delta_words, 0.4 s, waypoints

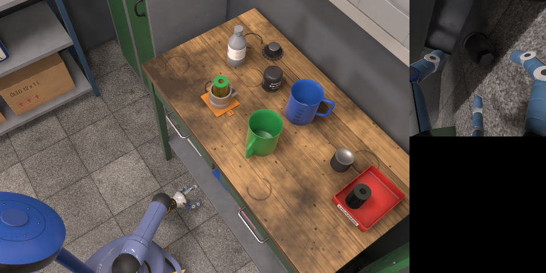R -63 2091 826, 77 32 56, -26 95 -20, 110, tips 0 -63 147, 54 32 147, -54 32 147. Base. Camera 2178, 0 87 49, 100 0 0

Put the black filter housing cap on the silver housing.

R right 45 down 17 away 31 tipleft 1t500502500i499499500m501499500
